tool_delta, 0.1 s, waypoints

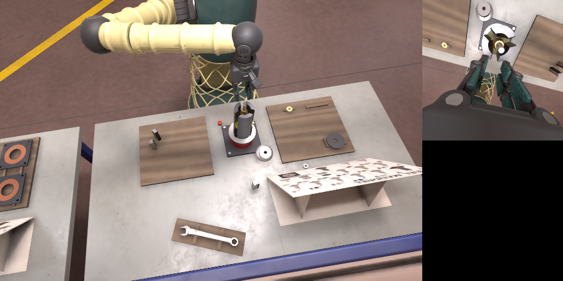R 64 719 550, 0 100 2, -99 1 -14, 28. Base. Camera 993, -5 89 45, 100 6 0

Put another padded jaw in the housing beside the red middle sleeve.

R503499465500500500514 B500500500
